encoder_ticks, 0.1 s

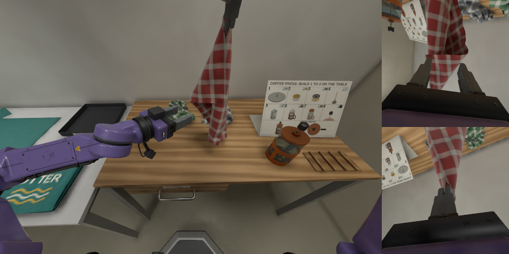R joints 152 11 71 57 -30 -118 92, 541 -97 1370, 63 -14 -77, 22 97 0, 2. L joints 92 63 106 141 -121 -49 72, 459 32 1135, 70 -68 -22, 70 72 0, 57. Torso joints 685. Base. Head 0 45. Camera 132 0 1404, 71 0 -71, 0 -100 0
3772,2175,2858,2702,1704,704,3099,2,3093,2763,3253,3657,674,1489,2864,57,685,0,0,2048,2049,2561

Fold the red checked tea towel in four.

3772,2175,2858,2702,1704,704,3099,1,3093,2763,3253,3657,674,1489,2865,57,685,0,0,2048,2050,2561
